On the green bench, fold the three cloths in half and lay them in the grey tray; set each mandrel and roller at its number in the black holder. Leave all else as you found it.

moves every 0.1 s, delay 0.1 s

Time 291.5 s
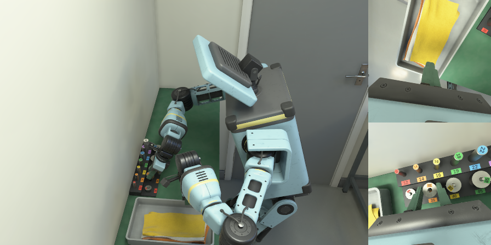C537 R454781520450586507511499599034e494724591 L498756457500600500492500600000e532706388

R500503500
R501503500
R500503501
R500503500
R500503501
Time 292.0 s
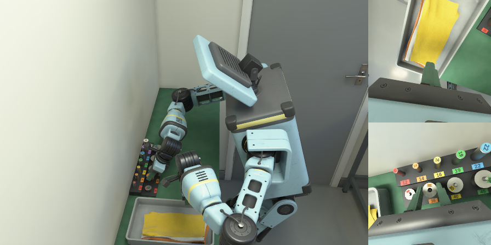C537 R454782520450586506510499599034e494725591 L498756457500600500492500600000e532706388

hold
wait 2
R500501500
R500503500
R500504501
R500505501
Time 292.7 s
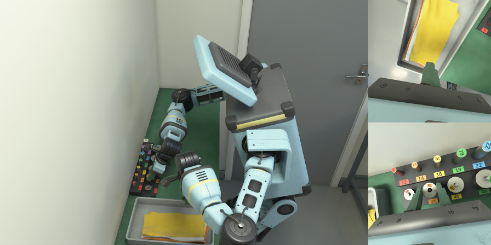C537 R454784520450586507511499599034e494726591 L498756457500600500492500600000e532706388

R500505501
R500505500
R500504500
R500503500
hold
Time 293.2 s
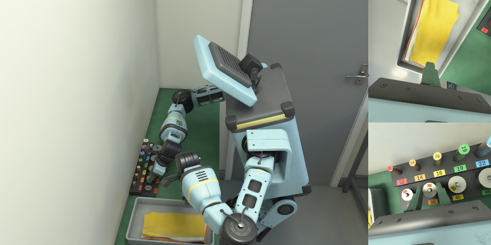C537 R454786520450586506511499599034e494727591 L498756457500600500492500600000e532706388

hold
R500501501500500500510
hold
hold
hold
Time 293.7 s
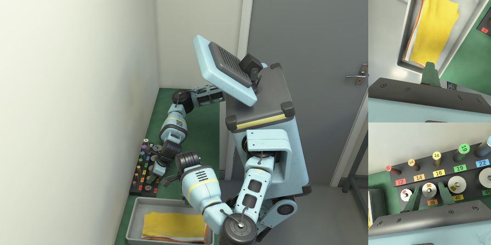C537 R454787520450586507511499599044e494727591 L498756457500600500492500600000e532706388

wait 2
R500494499 L500500500500500500510
R500488500 L500500500500500500514
R500484500
R500483501500500500503 L500500500500500500509
R502481504
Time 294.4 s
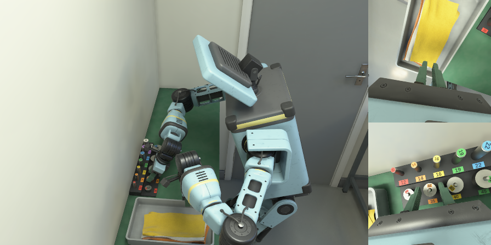C537 R454782520450586506511499599044e494725591 L498756457500600500492500600014e532706388

R504478508500501500505 L500500500500500500512
R505476511500502500500
R507477514500502499506 L500500500500500500511
R509477518500502499500 L500500500
R510477520501503500505 L500500500500500500509
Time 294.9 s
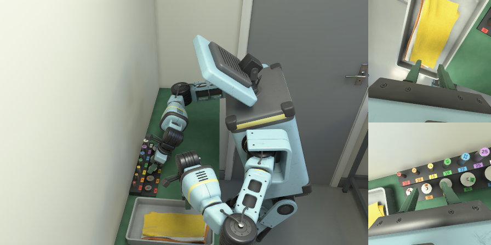C537 R457769525451587507513499599058e493717598 L498756457500600500492500600046e532706388

R510479523501503500500e502493520
R510481526500503500505 L500500500500500500507
R510484529500504500500
R510486530500504500505 L500500500500500500507
R510486531501504500500
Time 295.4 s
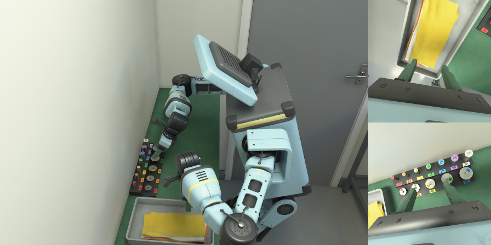C537 R463758539451586510519499598073e495713612 L498756457500600500492500600068e533706388

R510487531501504500505e506488527 L500500500500500500507
R509488530500504500500e507482526
R509489529500504499500e509477526 L500500500500500500504
R508489525500503499500e509481521
R507492519501502500500
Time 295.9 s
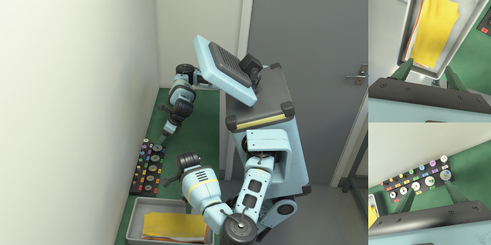C537 R468752554451586514526499597078e498706623 L498756457500600500492500600080e533706388

R504496511
R501498503500501500503
hold
hold
hold
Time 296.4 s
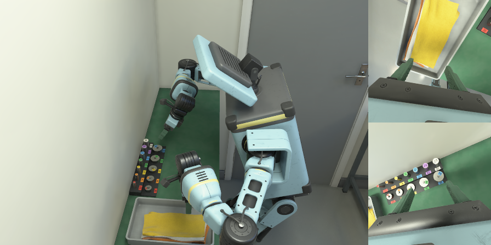C537 R470750560452586515528499596081e500703628 L498756457500600500492500600080e533706388

hold
hold
hold
hold
hold
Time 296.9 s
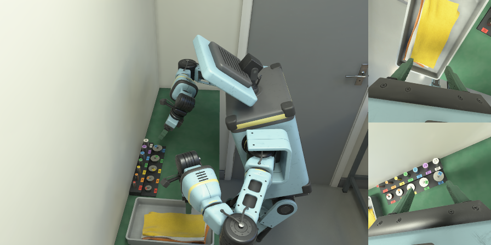C537 R470750560452586515528499596081e500703628 L498756457500600500492500600080e533706388

hold
hold
hold
hold
hold
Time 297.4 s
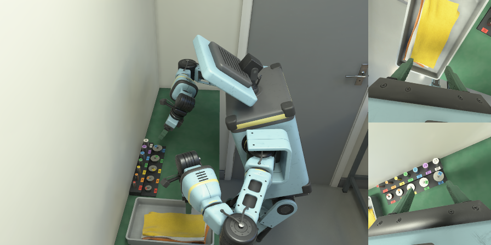C537 R470750560452586515528499596081e500703628 L498756457500600500492500600080e533706388

done
